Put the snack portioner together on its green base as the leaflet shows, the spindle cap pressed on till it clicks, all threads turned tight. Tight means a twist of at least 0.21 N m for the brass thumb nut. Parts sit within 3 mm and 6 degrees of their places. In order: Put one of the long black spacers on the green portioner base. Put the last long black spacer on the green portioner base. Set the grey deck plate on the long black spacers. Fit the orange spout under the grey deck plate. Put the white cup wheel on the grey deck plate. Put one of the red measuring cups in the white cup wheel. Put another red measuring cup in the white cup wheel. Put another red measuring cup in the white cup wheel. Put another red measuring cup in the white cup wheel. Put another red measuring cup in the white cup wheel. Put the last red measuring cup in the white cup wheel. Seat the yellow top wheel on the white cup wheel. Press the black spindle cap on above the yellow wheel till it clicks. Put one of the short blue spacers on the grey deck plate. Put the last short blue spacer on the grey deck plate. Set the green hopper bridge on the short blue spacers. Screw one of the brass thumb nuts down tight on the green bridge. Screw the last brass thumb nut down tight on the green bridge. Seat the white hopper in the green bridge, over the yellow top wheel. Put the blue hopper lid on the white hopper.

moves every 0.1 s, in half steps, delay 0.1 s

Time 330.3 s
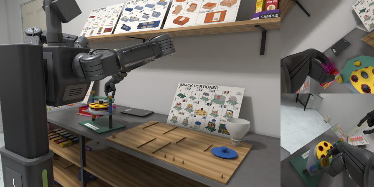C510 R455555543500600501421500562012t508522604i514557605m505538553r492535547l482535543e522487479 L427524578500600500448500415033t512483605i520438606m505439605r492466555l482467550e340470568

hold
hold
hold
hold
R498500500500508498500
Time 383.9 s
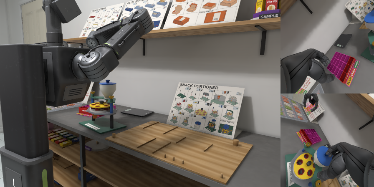C510 R438521551501600501517499598056t513505605i518574606m503574605r489574602l477575591e499461491 L387525620500600500419500442033t512483605i520438606m505439605r492466555l482467550e311496561

hold
hold
hold
hold
hold
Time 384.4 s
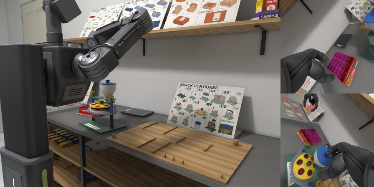C510 R438521551501600501517499598056t513505605i518574606m503574605r489574602l477575591e499461491 L387525620500600500419500442033t512483605i520438606m505439605r492466555l482467550e311496561

done
